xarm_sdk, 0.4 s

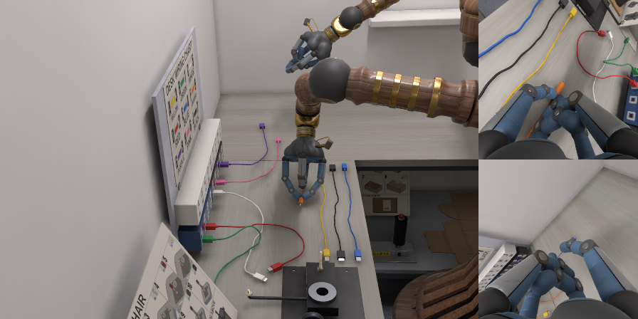R 691 -519 244, 77 7 -63, -63 -5 -78, 0, tips 0 26 137, 17 0 178, 0 -25 96, -17 0 179. L 609 30 36, 2 67 -74, 3 74 67, 0, tips 0 -25 138, 9 -8 174, 0 25 97, -10 -8 174. Base. Camera 508 1444 962, 17 -85 -49, -98 -17 -6
right.set_servo_cartesian([690.6, -519.0, 243.6, -129.1, 0.3, -85.5])
right.set_gripper_position(0)
right.move_thumb(0.0, 25.7, 137.2)
right.move_index(17.4, 0.1, 178.3)
right.move_middle(0.0, -25.3, 95.7)
right.move_ring(-17.4, -0.2, 178.6)
left.set_servo_cartesian([609.4, 29.7, 36.4, 137.9, -0.1, 177.8])
left.set_gripper_position(0)
left.move_thumb(0.0, -25.5, 137.6)
left.move_index(9.4, -7.8, 174.0)
left.move_middle(0.0, 25.1, 96.6)
left.move_ring(-9.7, -7.8, 174.1)
base.move(0.0, 0.0, 0.0)

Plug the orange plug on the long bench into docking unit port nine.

right.set_servo_cartesian([690.1, -519.7, 243.3, -129.0, 0.4, -85.6])
right.move_thumb(0.0, 34.6, 120.7)
right.move_index(17.7, 0.2, 178.2)
right.move_middle(0.0, -25.0, 110.1)
right.move_ring(-17.7, -0.2, 178.6)
left.set_servo_cartesian([616.9, 14.6, 67.1, 137.9, -0.1, 174.8])
left.move_thumb(0.0, -33.9, 121.7)
left.move_index(-10.6, -11.7, 158.8)
left.move_middle(0.0, 24.8, 110.1)
left.move_ring(8.3, -9.7, 160.8)
